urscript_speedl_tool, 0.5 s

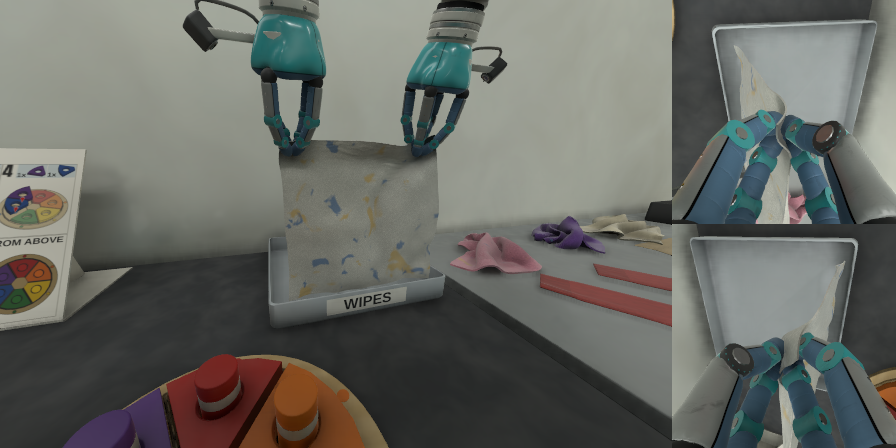R 133 -26 377, -9 94 33, -50 24 -83, 0, tips 0 -6 124, 9 0 125, 0 5 128, -7 0 126. L -60 -24 321, -10 94 32, -86 -24 44, 0, tips 0 5 124, 8 0 125, 0 -7 125, -8 0 126. Base. Camera 243, 0 27 96, 100 0 0

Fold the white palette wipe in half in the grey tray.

speedl(in_tool([-0.016, -0.019, 0.064, 0.07, -0.07, 0.00]), a=5) # right
rq_move(255) # right
set_thumb([0.000, 0.000, 0.000]) # right
set_index([0.000, 0.000, 0.000]) # right
set_middle([0.000, 0.000, 0.000]) # right
set_ring([0.000, 0.000, 0.000]) # right
speedl(in_tool([-0.019, 0.017, 0.065, -0.07, -0.05, 0.01]), a=5) # left
rq_move(255) # left
set_thumb([0.000, 0.000, 0.000]) # left
set_index([0.000, 0.000, 0.000]) # left
set_middle([0.000, 0.000, 0.000]) # left
set_ring([0.000, 0.000, 0.000]) # left
set_base([0.000, 0.000, 0.000])
